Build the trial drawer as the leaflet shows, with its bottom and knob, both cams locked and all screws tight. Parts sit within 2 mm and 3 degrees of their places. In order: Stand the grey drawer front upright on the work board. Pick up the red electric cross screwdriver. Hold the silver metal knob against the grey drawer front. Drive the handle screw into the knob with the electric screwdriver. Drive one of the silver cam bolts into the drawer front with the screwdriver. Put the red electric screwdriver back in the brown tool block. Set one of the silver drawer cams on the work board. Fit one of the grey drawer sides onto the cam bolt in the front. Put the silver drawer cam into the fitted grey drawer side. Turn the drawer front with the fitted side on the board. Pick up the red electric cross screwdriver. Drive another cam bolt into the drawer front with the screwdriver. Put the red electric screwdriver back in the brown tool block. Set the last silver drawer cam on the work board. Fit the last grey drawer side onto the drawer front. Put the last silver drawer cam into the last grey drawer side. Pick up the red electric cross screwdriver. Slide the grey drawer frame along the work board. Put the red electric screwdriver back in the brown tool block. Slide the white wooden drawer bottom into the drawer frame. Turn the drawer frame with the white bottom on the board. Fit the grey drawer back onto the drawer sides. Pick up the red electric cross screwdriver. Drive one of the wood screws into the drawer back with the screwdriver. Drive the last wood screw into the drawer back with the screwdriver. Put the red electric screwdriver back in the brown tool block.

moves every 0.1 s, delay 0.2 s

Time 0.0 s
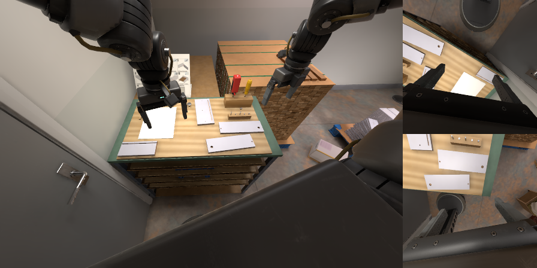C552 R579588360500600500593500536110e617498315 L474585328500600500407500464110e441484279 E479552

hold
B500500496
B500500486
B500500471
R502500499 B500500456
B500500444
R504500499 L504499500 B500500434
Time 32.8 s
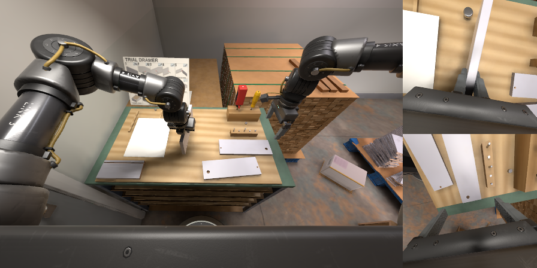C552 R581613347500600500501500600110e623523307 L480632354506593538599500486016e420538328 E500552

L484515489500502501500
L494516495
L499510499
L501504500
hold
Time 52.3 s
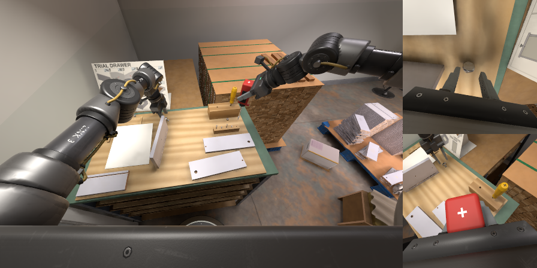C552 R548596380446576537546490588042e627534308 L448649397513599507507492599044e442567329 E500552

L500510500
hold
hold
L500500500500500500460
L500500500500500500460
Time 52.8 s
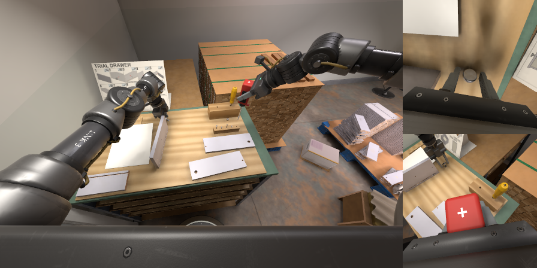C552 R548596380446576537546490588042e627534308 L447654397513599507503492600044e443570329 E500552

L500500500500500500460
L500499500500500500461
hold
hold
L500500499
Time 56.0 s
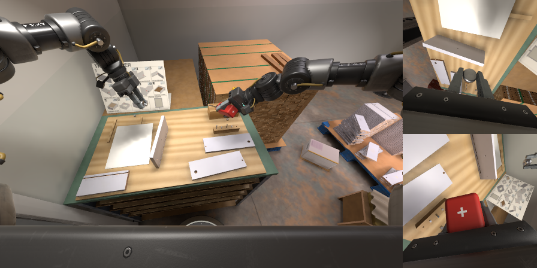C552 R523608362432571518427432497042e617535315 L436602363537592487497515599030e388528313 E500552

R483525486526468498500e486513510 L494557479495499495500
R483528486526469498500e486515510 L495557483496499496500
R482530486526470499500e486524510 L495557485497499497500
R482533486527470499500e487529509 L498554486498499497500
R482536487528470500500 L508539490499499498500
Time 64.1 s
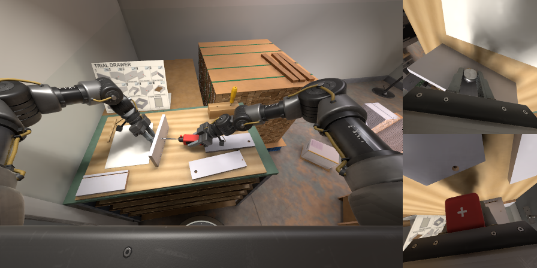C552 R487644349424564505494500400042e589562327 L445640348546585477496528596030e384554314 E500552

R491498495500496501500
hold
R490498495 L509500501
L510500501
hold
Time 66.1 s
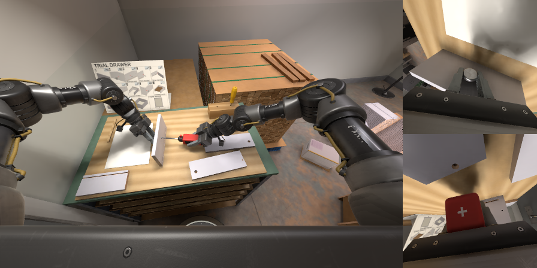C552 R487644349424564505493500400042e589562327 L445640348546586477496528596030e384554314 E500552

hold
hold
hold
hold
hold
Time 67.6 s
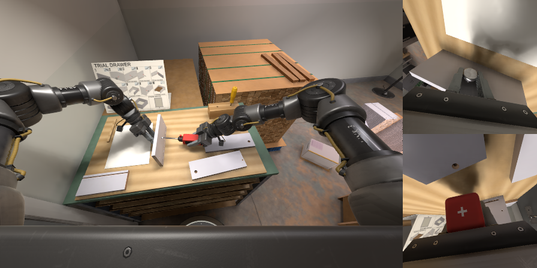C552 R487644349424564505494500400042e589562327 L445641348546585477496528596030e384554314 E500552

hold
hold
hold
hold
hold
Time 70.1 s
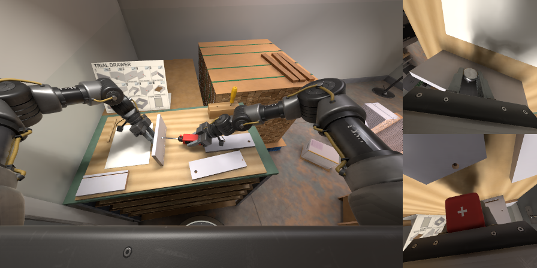C552 R487644349424564505494500400042e589562327 L445641348546586477496528596030e384554314 E500552

hold
hold
hold
hold
hold
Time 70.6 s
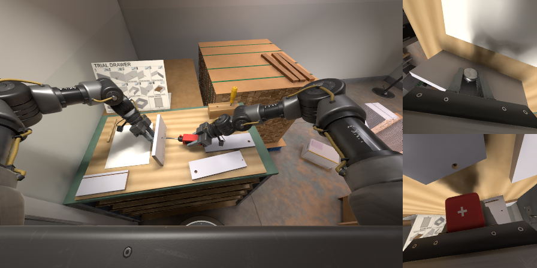C552 R487644349424564505494500400042e589563327 L445641348546585477496528596030e384554314 E500552

hold
hold
hold
hold
hold
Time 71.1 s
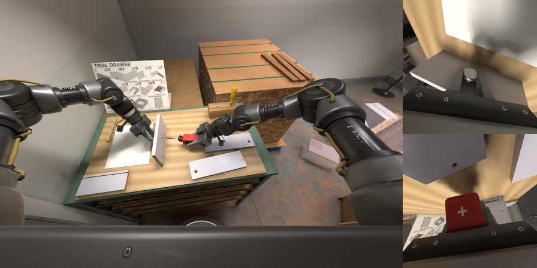C552 R487644349424564505494500400042e589562327 L445641348546586477496528596030e384554314 E500552

hold
hold
hold
hold
hold
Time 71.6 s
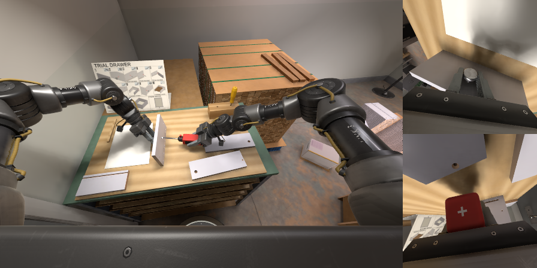C552 R487644349424564505494500400042e589562327 L445641348546585477496528596030e384554314 E500552

hold
L509499501
hold
hold
hold
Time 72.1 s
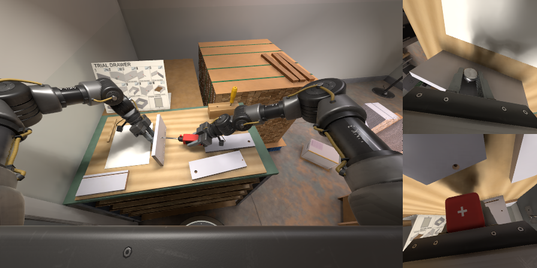C552 R487644349424564505494500400042e589562327 L445641348546586477495528596030e384554314 E500552

hold
hold
hold
hold
hold
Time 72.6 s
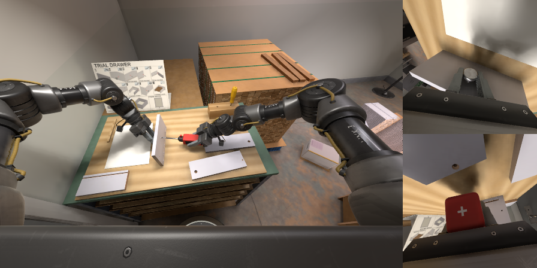C552 R487644349424564505494500400042e589563327 L445641348546586477495528596030e384554314 E500552

hold
hold
hold
hold
hold
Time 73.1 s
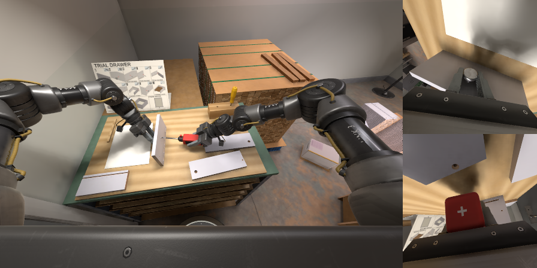C552 R487644349423564505494500400042e589563327 L445641348546586477496528596030e384554314 E500552

hold
hold
hold
hold
hold
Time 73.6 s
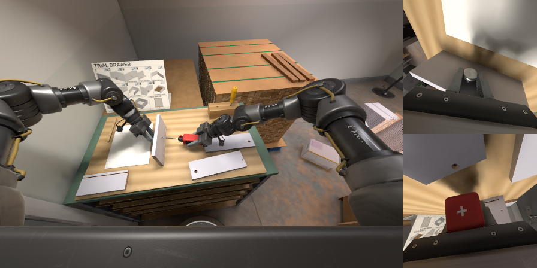C552 R487644349423564505494500400042e589563327 L445641348546586477495528596030e384554314 E500552

hold
hold
hold
hold
hold
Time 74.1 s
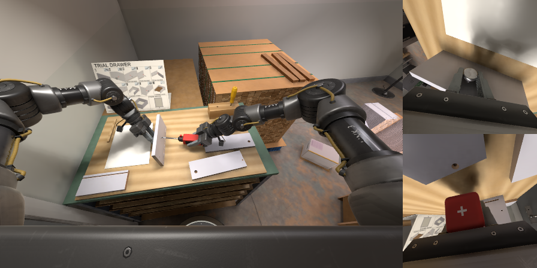C552 R487644349423564505494500400042e589563327 L445641348546585477496528596030e384554314 E500552

hold
hold
hold
hold
hold
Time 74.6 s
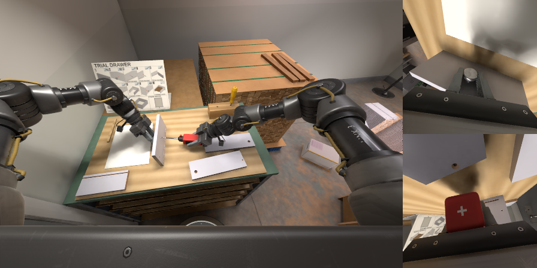C552 R487644349423564505494500400042e589563327 L445641348546585477496528596030e384554314 E500552

hold
hold
hold
hold
hold
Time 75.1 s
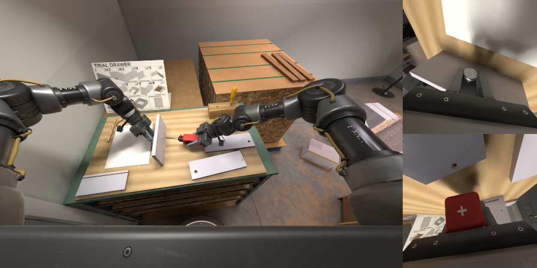C552 R487644349423564505494500400042e589563327 L445641348546585477496528596030e384554314 E500552

hold
hold
hold
hold
hold
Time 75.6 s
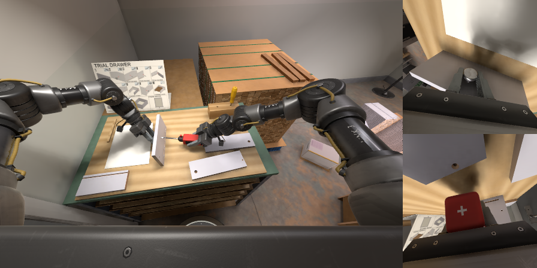C552 R487644349423564505494500400042e589563327 L445641348546585477495528596030e384554314 E500552

hold
hold
hold
hold
hold
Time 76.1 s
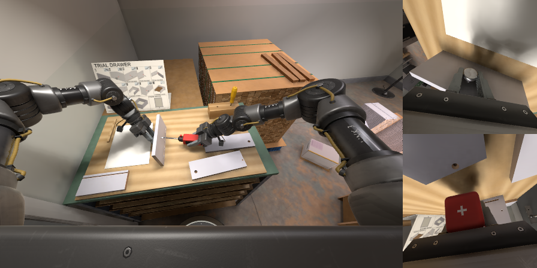C552 R487644349423564505494500400042e589563327 L445641348546585477496528596030e384554313 E500552

hold
hold
hold
hold
hold
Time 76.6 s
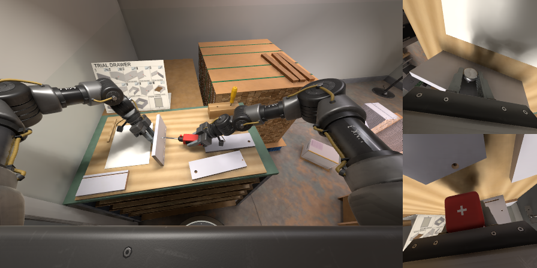C552 R487644349423564505494500400042e589563327 L445641348546585477496528596030e384554314 E500552

hold
hold
R493498496500497501500 L507499501
R495499497500498500500 L505498501501500499500
R497499498 L503498500
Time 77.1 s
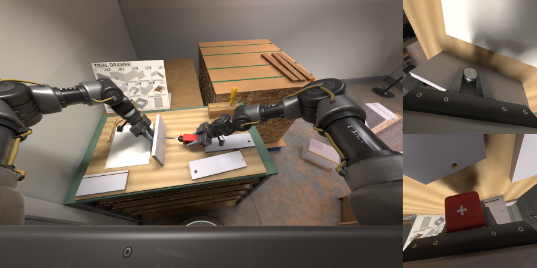C552 R487644348423564505494500400042e589563327 L445641348546585477496528596030e384554313 E500552

R499499499501499500500 L501498500500500500500
R500499500 L500498500
R501499501500500500500 L499499500500500500500
R503499502500499500500 L500499499500500501500
R504499504500498500500 L500499499500500502500
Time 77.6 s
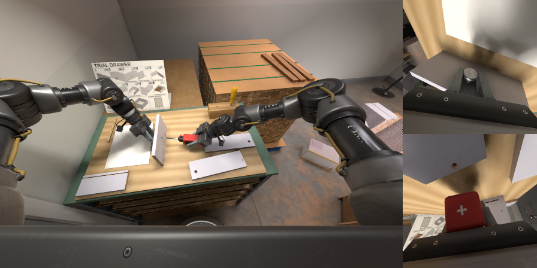C552 R487644349424564505494500400042e589563327 L445640348546586477495528596030e384554313 E500552

R505498505500497500500 L501499499500500503500
R504498505500496501500 L501499500500500503500
R504499505500496501500 L502499500499500503500
R504500505500496500500 L501499500499500503500
R504499505500497500500 L502499500500500503500
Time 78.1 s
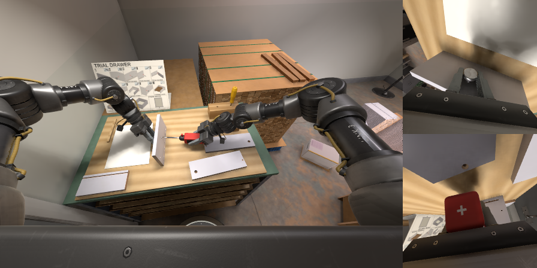C552 R489644351423564500499500400042e589562327 L445640348543587476494529596030e385553314 E500552

R504499505500497500500 L502499500500500503500
R504499504500496500500 L502499499500500503500
R504499505500496500500 L501499499500500503500
R503499505500496500500 L501499499500500503500
R503500505500496500500 L501499500
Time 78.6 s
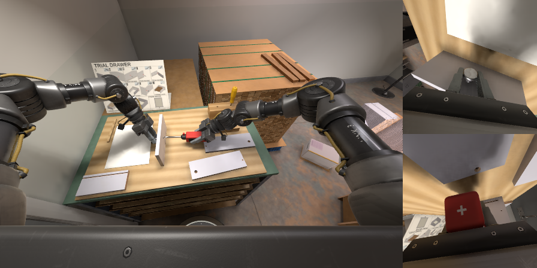C552 R490644353423564496505500400042e588562328 L446640348539589476493529596030e387552316 E500552

R503500504500496500500 L502500500499500503500
R504499504500497501500
R503499503 L500500501500500502500
L497500501
L495501502
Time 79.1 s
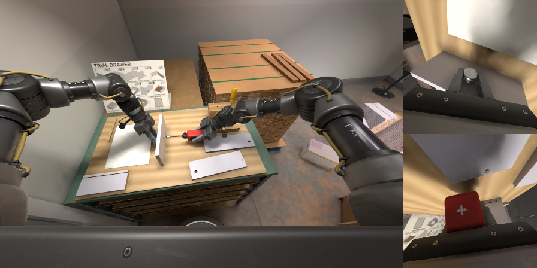C552 R492644355423563492510500401042e587562328 L446640348535590475492529595030e389551317 E500552

L494502502
L494502502
L495502502
hold
hold
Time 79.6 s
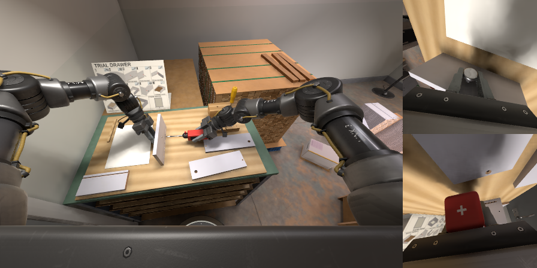C552 R492644356423563492510500401042e587562328 L444641349535590476492529595030e389551317 E500552

hold
hold
L501500499
L502499498
hold
L503498498
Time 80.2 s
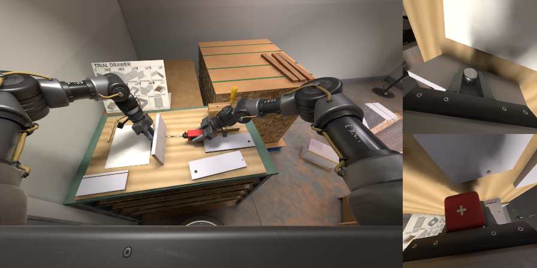C552 R492644356423563492510500401042e587562328 L444641349535590476492529595030e389551317 E500552

L503498499
L504499499
L504499500
hold
L503499499
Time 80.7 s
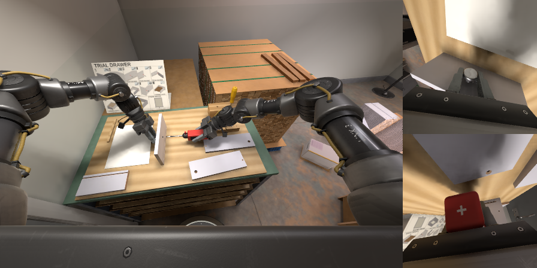C552 R492644356423563492510500401042e587562328 L445640348535590476492529595030e389551317 E500552

hold
L500500499
L497500499
L494500499
L491499498
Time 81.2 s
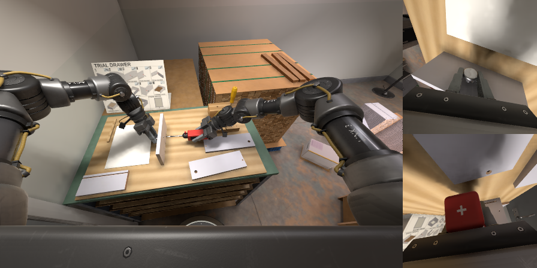C552 R492644356423563492510500401042e587562328 L446640348535590476492529595030e389551317 E500552

L490499499
L490500501
L491501504
L493502505
L495502505
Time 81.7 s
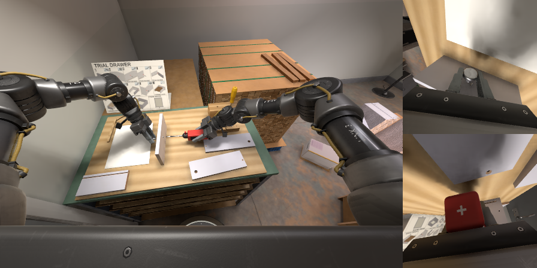C552 R492644356423563492510500401042e587562328 L441641349535590476492529595030e388551316 E500552

hold
L499500501
hold
hold
hold
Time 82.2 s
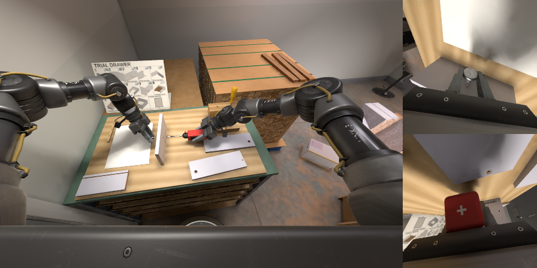C552 R492644356423563492510500401042e587562328 L440641350535590476492529595030e388551316 E500552

hold
R499500501 L503500501
R498501503 L507500502
R497501503 L509500502
R497500503 L508500502
R497499501 L506500501
R497499500 L505499500
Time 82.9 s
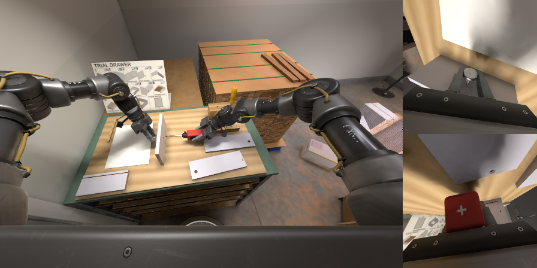C552 R491645357423563492510500401042e586563328 L443641351535590476492529595030e390552317 E500552

R498499499 L503499500
hold
hold
hold
R499499500
L501499499
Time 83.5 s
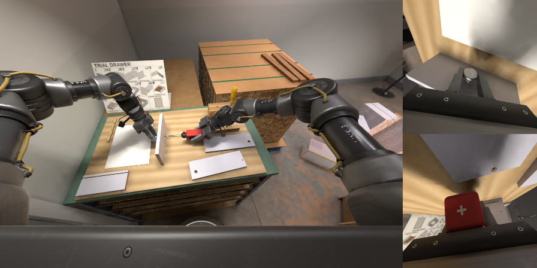C552 R490645357423563492510500401042e585563328 L444641351535590476492529595030e391552318 E500552

hold
L502500499
L502500500
L503500500
L503499500
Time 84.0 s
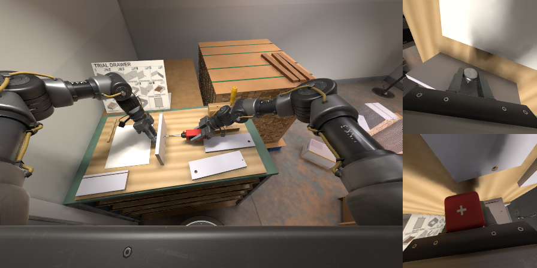C552 R490645357423563492510500401042e585563328 L444641351535590476492529595030e391552318 E500552

L503499500
L503499500
L503499500
L503499500
R499499499 L504500500
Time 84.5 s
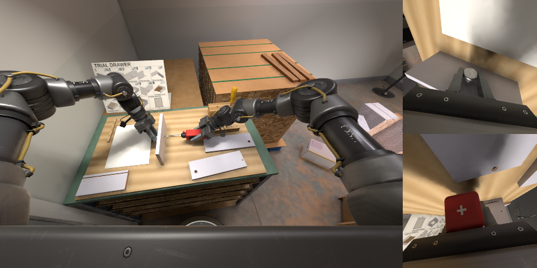C552 R490645357423563492510500401042e585563328 L446641351535590476492529595030e392552319 E500552

R497499499500499500500 L503500500
hold
hold
hold
hold
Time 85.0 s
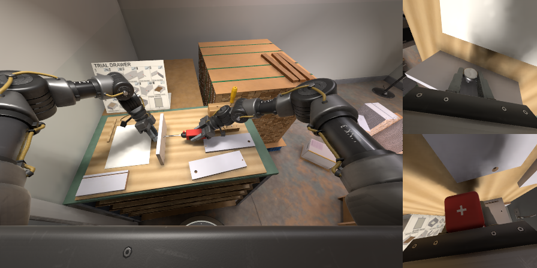C552 R490645357423564492510500401042e585563328 L446641351535591476491529595030e392552319 E500552

R497498498 L503500500500500499500
hold
hold
hold
hold
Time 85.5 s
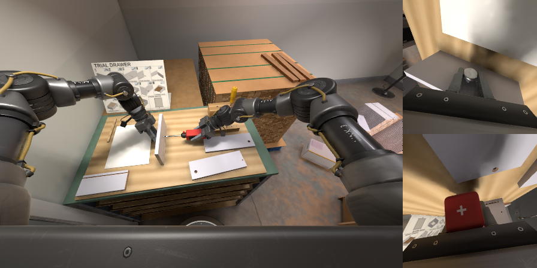C552 R490645357424564492511500401042e584563328 L446641351535590475492529595030e392552319 E500552

hold
hold
hold
hold
hold
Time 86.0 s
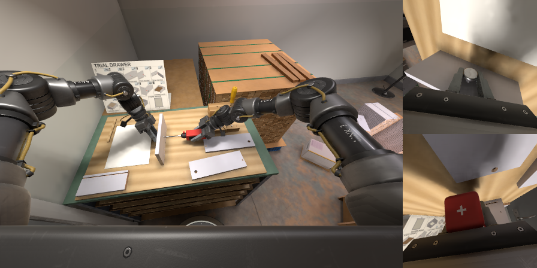C552 R490645357424564491512500401042e584563328 L446641351535590475491529595030e392552319 E500552

hold
hold
hold
hold
hold
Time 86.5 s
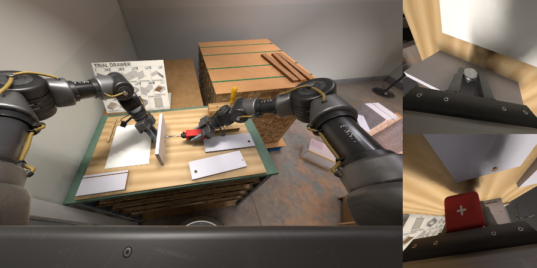C552 R490644357423563491512500401042e584563328 L446641351535591475491529595030e392552319 E500552

hold
hold
hold
hold
hold
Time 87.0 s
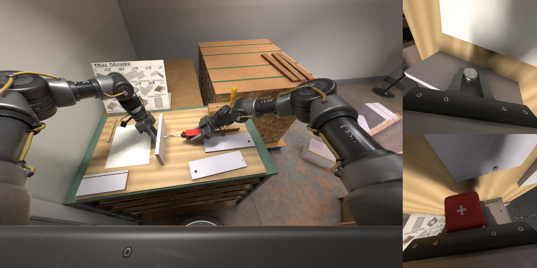C552 R490644357423563491511500401042e585563328 L446641351535590475491529595030e392552319 E500552

hold
hold
hold
hold
hold
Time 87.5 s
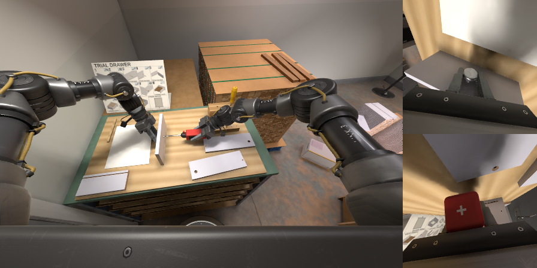C552 R490645357423564492510500401042e585563328 L446641351535590475492529595030e392552319 E500552

hold
hold
hold
hold
hold
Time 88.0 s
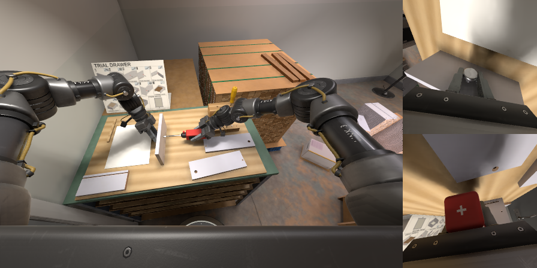C552 R490645357424564492510500401042e584563328 L446641351535590475492529595030e392552319 E500552

hold
hold
R498498499
R499498500500500501500 L501499500
R501498500 L500499499500500500500
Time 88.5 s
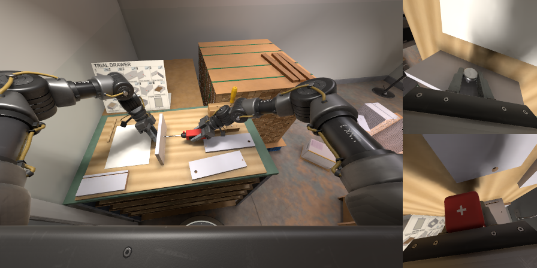C552 R490645357424564492511500401042e584563328 L446641351535590475492529595030e392552319 E500552

R502498501
R502499500 L499500499
R501499499
R500498498
R500498498
